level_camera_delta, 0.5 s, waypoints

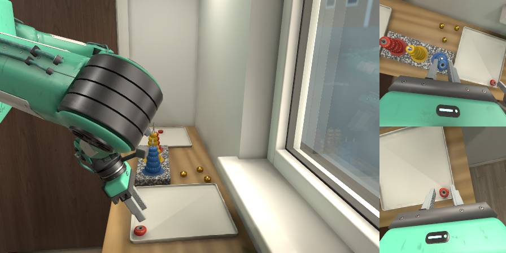R -112 444 687, 49 87 5, 10 0 -99, 39. L -137 335 1003, 49 87 11, 24 -1 -97, 25. Base. Camera 516, 1 30 95, 100 -2 0

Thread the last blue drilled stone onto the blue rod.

R499510501 L507501503500500500490 B500500500
